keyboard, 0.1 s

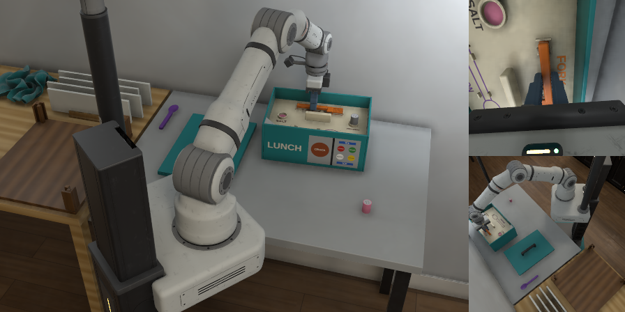R 242 1060 1617, 1 100 0, 22 0 98, 13. Base. Camera 1177, -1 62 79, 100 1 0

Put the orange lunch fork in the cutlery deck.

> f2 x6
